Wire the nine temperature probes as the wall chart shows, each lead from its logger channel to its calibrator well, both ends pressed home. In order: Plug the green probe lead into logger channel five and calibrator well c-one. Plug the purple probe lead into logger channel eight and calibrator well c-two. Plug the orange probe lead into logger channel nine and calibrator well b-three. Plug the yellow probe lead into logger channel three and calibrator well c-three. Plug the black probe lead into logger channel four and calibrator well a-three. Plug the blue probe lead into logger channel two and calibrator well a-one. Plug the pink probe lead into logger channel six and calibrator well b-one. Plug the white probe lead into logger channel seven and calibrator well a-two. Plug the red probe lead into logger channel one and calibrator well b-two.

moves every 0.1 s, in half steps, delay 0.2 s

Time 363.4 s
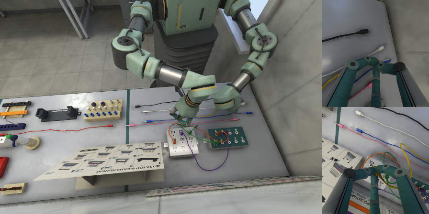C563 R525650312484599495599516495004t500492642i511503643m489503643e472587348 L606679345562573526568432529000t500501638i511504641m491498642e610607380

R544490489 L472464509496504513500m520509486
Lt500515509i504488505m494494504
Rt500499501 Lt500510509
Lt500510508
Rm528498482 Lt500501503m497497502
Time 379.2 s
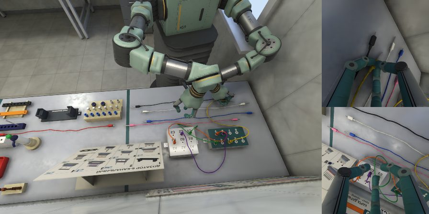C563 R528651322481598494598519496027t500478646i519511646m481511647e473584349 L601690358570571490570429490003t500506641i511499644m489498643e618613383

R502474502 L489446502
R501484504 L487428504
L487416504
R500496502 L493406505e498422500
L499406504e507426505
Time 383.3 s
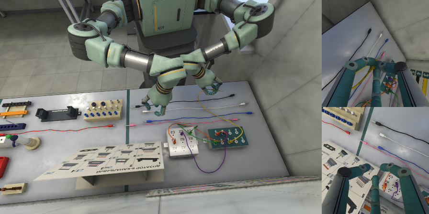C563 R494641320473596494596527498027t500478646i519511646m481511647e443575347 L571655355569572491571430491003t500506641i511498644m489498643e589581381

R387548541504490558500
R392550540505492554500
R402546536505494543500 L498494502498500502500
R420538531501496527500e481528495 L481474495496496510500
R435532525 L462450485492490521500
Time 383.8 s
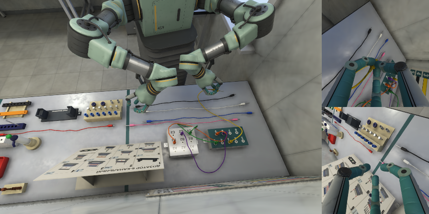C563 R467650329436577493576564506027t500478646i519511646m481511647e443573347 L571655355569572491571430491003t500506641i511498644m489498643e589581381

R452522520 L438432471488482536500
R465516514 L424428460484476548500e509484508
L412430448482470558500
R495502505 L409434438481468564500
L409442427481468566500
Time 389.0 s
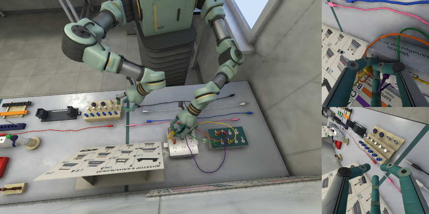C563 R454657333430571492571570507027t500478646i519511646m481511647e436578347 L519673301455579458558561554000t500501639i510501643m492499643e586630383

Lt500509508i498494504m500497504
Lm501497503
Lt500508507i497494503m502498502
Lt500504505i500493502m506500500
L498498500500500500500t500502504m506502499
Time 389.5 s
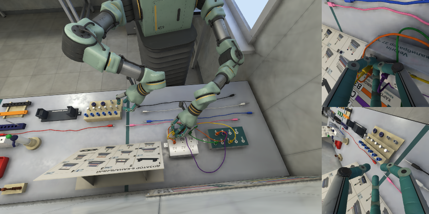C563 R454656333430571492571570507027t500478646i519511646m481511647e436578347 L520673302455579458558562554000t500503642i511501645m489497647e587631384

Li500493501m507502499
Lt500500503m508504498
Lt500499502
Lt500498502m509504498
Lt500493495i485501494m517509489
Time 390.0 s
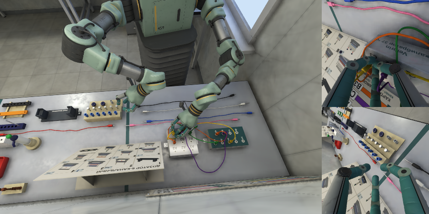C563 R454657333430571492571570507027t500478646i519511646m481511647e436578347 L520673301455579458558561554001t500502646i513500646m491496649e587630384

Lt500484489i474507486m529516479
Lt500478483i469514477m536521469
Lt500484489i475510483m529517476
Lt500502497i491501494m511507489
Lt500518501i506493500m493497496
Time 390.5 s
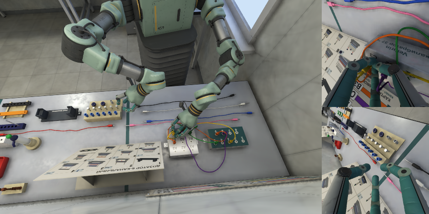C563 R454657333430571492571570507027t500478646i519511646m481511647e436578347 L520673301455579458558561554000t500499645i510501645m493495649e587630384

Lt500521502i510491502m489494498
Li507488503m489493500
L501498504t500515504i506488503m492495501
Lt500514505i504489503
Lt500515505i502492501
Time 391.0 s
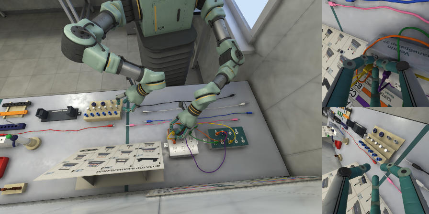C563 R454657333430571492571570507027t500478646i519511646m481511647e436578347 L519672301455579458557562554017t500512643i518496645m483490646e587630384

L495490503t500516505i501496500
L487470502t500517506i499501500
L485466504t500517505
Lt500512504
Lt500501500
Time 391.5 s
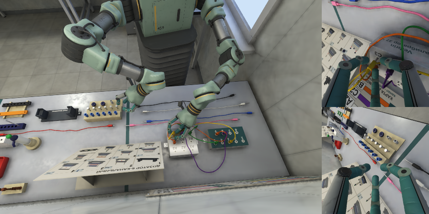C563 R454657333430571492571570507027t500478646i519511646m481511647e436578347 L518669301455579458558562554031t500525647i520487647m481489646e586629383

Lt500493498
Lt500492498i498502500m501500501
Lt500485498i495503499m504502500
L502496502t500493499i495503499
Lt500494500i495503500m505503500
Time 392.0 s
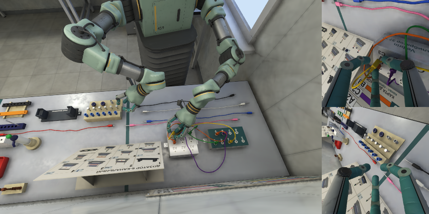C563 R454657333430571492571570507027t500478646i519511646m481511647e436578347 L517668301455579458558561554029t500525647i518489647m481489647e586627382

Lt500496500m504503500
Lt500495498i495503497m505503497
Lt500489494i488507492m513507492
Lt500488494i486508491m515509491
Li488507493
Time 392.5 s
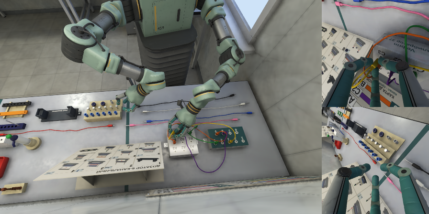C563 R454657333430571492571570507027t500478646i519511646m481511647e436578347 L517668301455579458558561554016t500516647i513493647m486492647e586627382

Lt500496499i495503498m506504497
Lt500502501i501499501m499500501
Lt500503500i502498500m498499500
Lt500504500i503498500m497498500
Lt500504500i503498500m497498499
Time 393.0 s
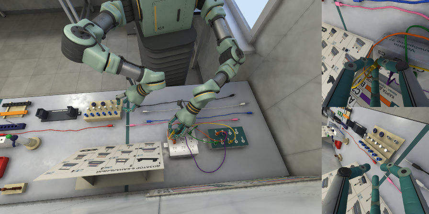C563 R454657333430571492571570507027t500478646i519511646m481511647e436578347 L517668301455579458558561554014t500515646i512494645m485492647e586627382

hold
Li503498500m499499500
Lt500501501i503498501
L503492505t500501501m500500501
L503484505t500499500i501500501
L505476507t500495500i497502501m504502501
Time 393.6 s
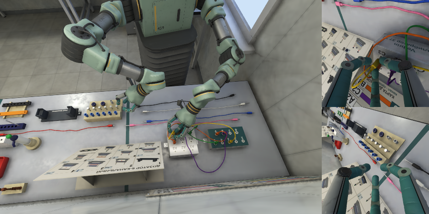C563 R454657333430571492571570507027t500478646i519511646m481511647e436578347 L517668301455579458558561554023t500520646i516491645m482489646e586627382

L505476507m504503500
L505482507t500495500i496502500m505503500
Lt500498500i497501499m503502499
Lt500492496i489506494m511506494
Lt500499499i498501499m502501499
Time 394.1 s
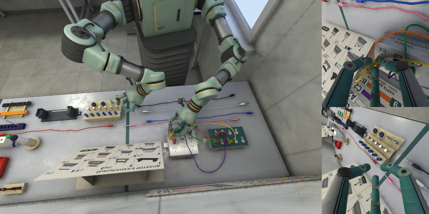C563 R454657333430571492571570507027t500478646i519511646m481511647e436578347 L518664302455579458558561554015t500515647i514492647m486492647e587625382

Lt500494497i492505496m508505496
Lt500489494i485508491m516509490
Lt500480489i476514482m525514481
hold
L501504504t500485491m522512483
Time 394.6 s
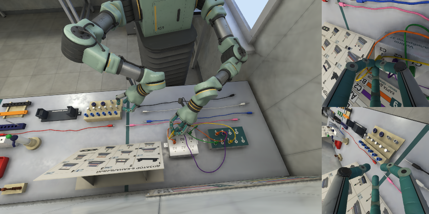C563 R454657333430571492571570507027t500478646i519511646m481511647e436578347 L518664302455579458558562554000t500507643i507497643m493497644e587625382

L503514507i478512483m523512483
L505522507
L505528507m523513482
L503534505t500486491
L503540505
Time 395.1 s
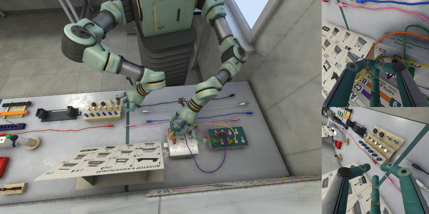C563 R454656333430571492571570507027t500478646i519511646m481511647e436578347 L518664302455578457557562553000t500505642i507496644m493496644e588626383

L504546503
L502548502
L503538505
Li478515483m524515481
hold
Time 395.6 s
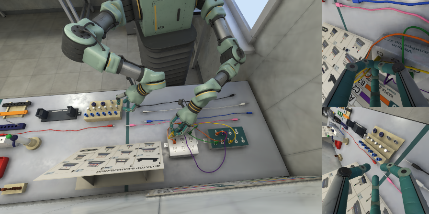C563 R454656333430571492571570507027t500478646i519511646m481511647e436578347 L518668302454577457556563553000t500503642i507494643m492495644e588629383

hold
R506486503 L499512504502500498500t500489493i479515484m523515482
R509476508 L497494504500500500500t500498497i488510491m514509490
R509476508 L499482504t500511503i503501500m498500499
L505470507t500518504i512495503m489494502
L516452515i513493503m488492503
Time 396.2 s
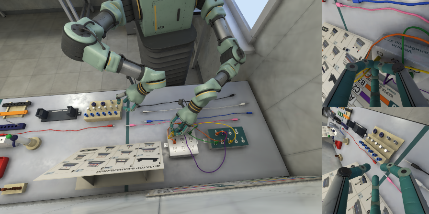C563 R454656334430571492571570507027t500478646i519511646m481511647e437576348 L519668302454577456556564553000t500503642i506494644m492494645e588629384

R505498509 L528442523500500498500i510494503m489493503
R521508520 L550438537504504489500m495497501
R543524534 L570444551510508477500
R563546549 L590458566517514462500
R571562557 L600476580525520450500
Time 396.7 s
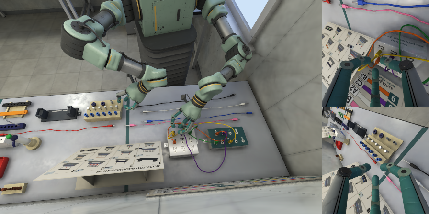C563 R455654334430571492571570507027t500478646i519511646m481511647e438575348 L521660304454577456557563553026t500521646i518490646m481489647e594624384

R567576556e584564482 L606494589529524440500
R556580550500500500500e574576484 L608508594531526436500
R538578539e553574489 L606520593530524434500
R520568528e532566491 L604526591532524434500m501500500
R504554515e511554496 L604532593532524434500
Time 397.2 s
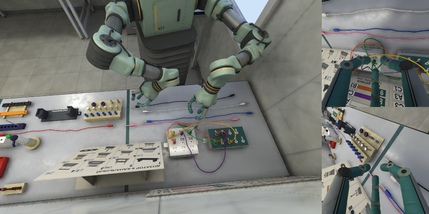C563 R470668346430571492570571507027t500478646i519511646m481511647e455585344 L545655323483596476582527550028t500522646i519489647m480489647e604606387

R495536507e501540496 L604534593531524436500
R495520503e496526499 L602540593531524436500
R498504502 L604538591532524434500
L602548591532524434500
L600548588529524436500
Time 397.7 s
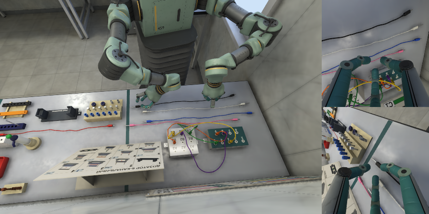C563 R472680349430571492570571507027t500478646i519511646m481511647e459595343 L570662344529596497590474534027t500522646i519489647m481489646e608596389

L594550579525520448500
L585550570519514461500
L572548555510508477500
L558546542
L538538529
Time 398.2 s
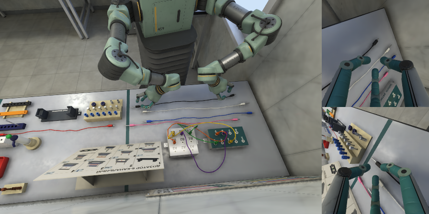C563 R472680349430571492571571507027t500478646i519511646m481511647e459595343 L593673362567574507573433510027t500522646i519489647m481489646e607596389

L524530516e522536516
L509516508e509530508
R498498502 L504506503
hold
hold
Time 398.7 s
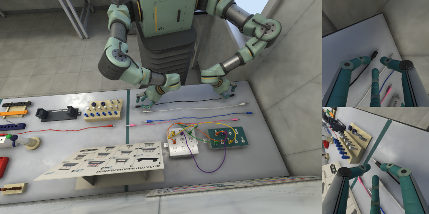C563 R472680349430571492570571507027t500478646i519511646m481511647e459595343 L602681368570571507570429508027t500522646i519489647m481489646e613603392

hold
hold
hold
L498496502
L496496499
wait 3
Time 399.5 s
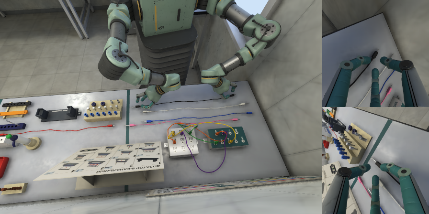C563 R472680349430571492570571507027t500478646i519511646m481511647e459595343 L602681368570571507570430508027t500522646i519489647m481489646e613603393

R487506502500496500500
R478514500500492500500
R469524501500492500500
R472528499500494500500 L500498502
R476526500 L508502503502494500500
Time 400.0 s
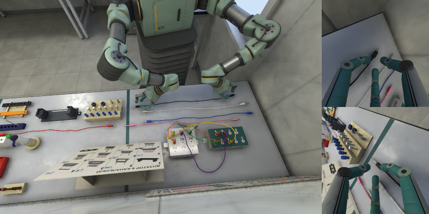C563 R470682349430571491570571509027t500478646i519511646m481511647e458596343 L602681368570571507571430508027t500522646i519489647m481489646e613603392

R484522499 L518508503502486500500
R491512505 L526514502502476498500
R496504510 L530518501500470498500
R497498516 L532520502500472500500
R499500520 L532522503500478500500
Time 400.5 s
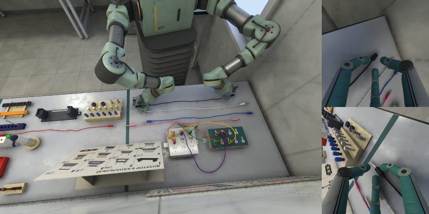C563 R466687349430571489570571511027t500478646i519511646m481511647e454601343 L605683368569571515569429514027t500522646i519489647m481489646e614604393

R499506516 L526522504500488500500
R500512512 L519522505
R499514504 L511516504
R500512500t500503500i498498500m502499500 L508512503t500497500i498501500m502502500
R498508498t500505498i493497497m507496497 L501508504t500496498i493503497m506503497
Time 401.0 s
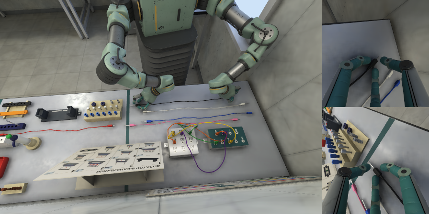C563 R466689352430571489570571511027t500478646i519511646m481511647e455602343 L611689369567570523567429522027t500522646i519489647m481489646e615608394

R498506498t500512495i485493493m515493493 L501508504t500489495i485507493m514507493
R498504498t500518491i478490487m522489487 Lt500483492i478511487m521510488
Rt500518490i478488485m523488485 Lt500482491i477512485m522511486
Rt500513493i478490485m522490485
Rt500509496i478491486m523492486 L498494502t500491495m521508486
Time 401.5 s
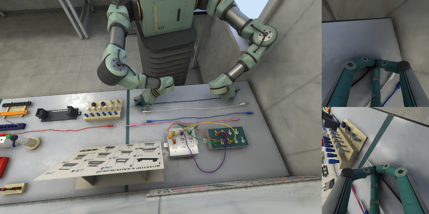C563 R466691351430571489570571511005t500492641i511503642m489503643e455604343 L612691369567570523567429522005t500509641i511498643m489497642e616610395

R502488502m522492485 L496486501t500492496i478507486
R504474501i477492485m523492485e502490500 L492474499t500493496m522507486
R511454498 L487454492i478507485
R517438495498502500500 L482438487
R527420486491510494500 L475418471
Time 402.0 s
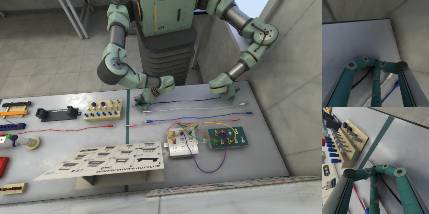C563 R467688351430571489570571511003t500494641i511502643m489502643e455603343 L611688368567570523567429522003t500507640i511498643m489498642e615609395

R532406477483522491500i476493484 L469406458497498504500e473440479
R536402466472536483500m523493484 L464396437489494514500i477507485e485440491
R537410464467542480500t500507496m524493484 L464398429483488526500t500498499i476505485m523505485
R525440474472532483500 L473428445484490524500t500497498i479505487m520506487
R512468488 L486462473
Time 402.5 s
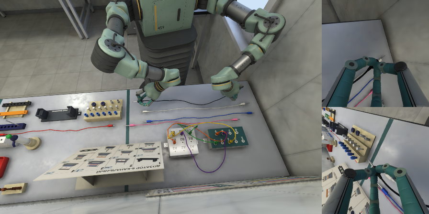C563 R473670346434574491575566492003t500494641i511503643m489502643e457586344 L605669359563575522570433526000t500503638i511501642m490500642e612596391

hold
hold
hold
Rt500506496i475493484m524493484
Lt500498500i480504488m519505489
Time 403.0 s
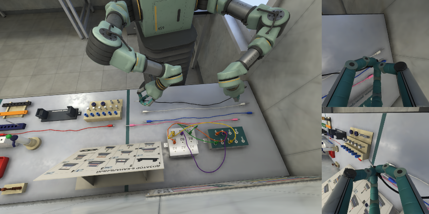C563 R476664343437577491577560478003t500494641i511503643m489502643e455579345 L602663354556581520574441532000t500503638i511501642m490500642e612591392

Ri475494484 Lt500504503i487500494m512501495
Rm525494484 Lt500510505i495496499m504496499
Lt500516507i503492503m496491503
Rt500506497i475494483
Rm525494483 Lm496495502
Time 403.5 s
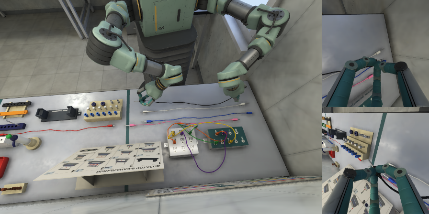C563 R476664343437577491577560478003t500494640i511503643m489503643e455579345 L602663354556581520574441532002t500506640i511499643m489498643e612591392

Rt500505497 Lt500491497i490505495m510506495
Ri474494483 Lt500481491i478512486m522513486
Lt500498502i500500502m500500502
Lt500504504i504497505m495497505
Lt500503504i504497505m496497505
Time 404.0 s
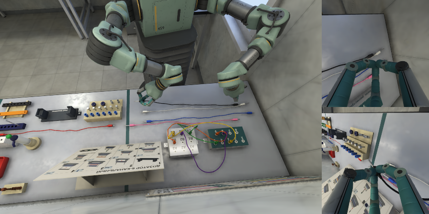C563 R476664343437577491577560478003t500494640i511503643m489503643e455579345 L602663354556580520574441532000t500510642i506497641m494497641e612591392

Rt500504498m526494483 Lt500498501i500500502m500500502
Ri474494482 Lt500496501i497502501m503501501
Rm526494482 Lt500495500i496502500m504502500
Lt500495500i495502500m504502500
Ri473494482 Lt500504500i504497500m497498500
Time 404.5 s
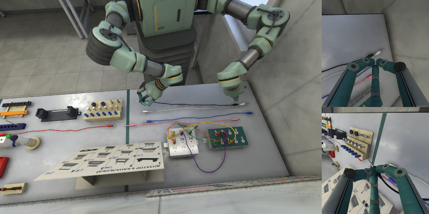C563 R476664343437577491577560478003t500494640i511503643m489503643e455579345 L602663354556580520574441532004t500510647i508496647m491495647e612591392

Lt500513500i512493500m489493500
Li512493499
Lt500509500
Rt500503499m527494482 Lm496498500
Ri473494481
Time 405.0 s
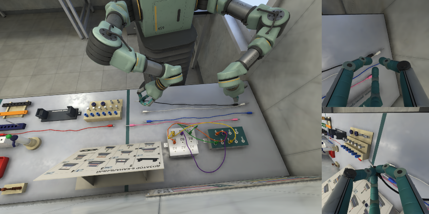C563 R476664343437577491577560478003t500494640i511503643m489503643e455579345 L602663354556580520574441532022t500520647i516490647m484490647e612591392

hold
L500504500
Rm527494481 L502512500
Ri472494481 L504526499500502500500
L504534499501508496500
L504536499503518492500
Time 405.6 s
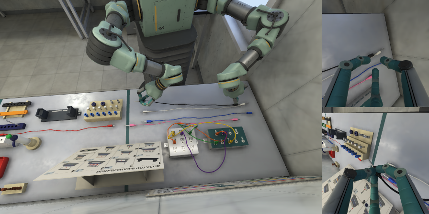C563 R476664343437577491577560478003t500494641i511503643m489503643e455579345 L602664353556580520574441532027t500522647i519489646m481489647e612592392

Rt500502499 L502532500506530487500
L502528500509538483500
Ri472494480 L500528502509540481500
L504532501507530485500
Rm528494481 L506536501504520490500
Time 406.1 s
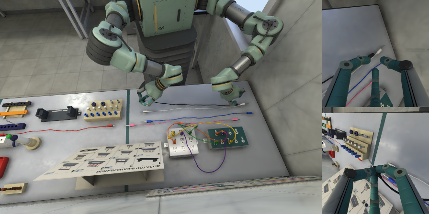C563 R476664343437577491577560478003t500494641i511503643m489503643e455579345 L604672353564576513574435518027t500522647i519489646m481489647e611598391

L510534502
L510526502
R500496502 L506514503
Rm528494480
Rt500501499
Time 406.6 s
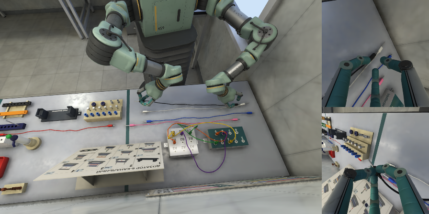C563 R476664343437577491577560478003t500494641i511503643m489503643e455579345 L606680352570571506571429505027t500522647i519489646m481489647e611605391

hold
hold
Rt500501500 L512504502500496500500
L524512502500492500500e507526507
L534524504500492500500
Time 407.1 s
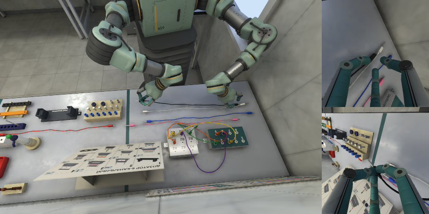C563 R476664343437577491577560478003t500493641i511503643m489503643e455578345 L606680352570571505571429505027t500522647i519489646m481489647e611606391

L534530504498494500500
Ri471495480 L528530505
L517522505
Rm528495480 L504512515
L498502524
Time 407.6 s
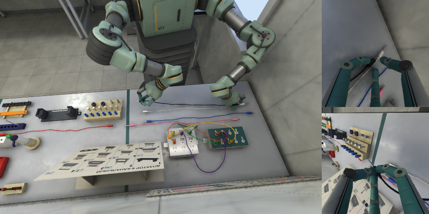C563 R476664343437577491577560478003t500493641i511503643m489503643e455578345 L612686352570571509570429509027t500522647i519489646m481489647e614612394

Ri472495480 L492500535
L491498539
L493502531
Rt500500501i471495480 L495506517
L497508506
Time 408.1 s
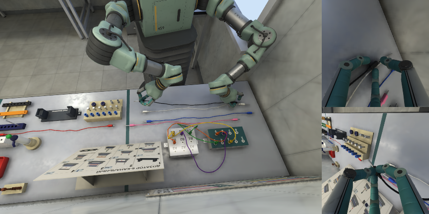C563 R476664343437577491577560478003t500493641i511503643m489503643e455578345 L612688358570571508570429509028t500522647i519489646m481489647e616612395

L498510500t500497500i498502500m502501500
Rm528495481 L500508498t500493497i493503497m508503497
L500508498t500487494i485507493m515507493
Lt500482491i478510487m522511487
L500502502t500482490i478512485m523512484
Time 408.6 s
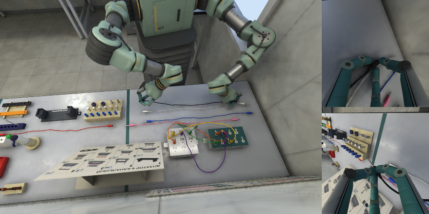C563 R476664343437577491577560478003t500493642i511503643m489503643e455578345 L612690359570571508570429509018t500517646i515493645m485493645e616613395

Lt500487493i479510486
Li479509486m523509485
hold
Lt500489494
Rm529496480 Li478509486
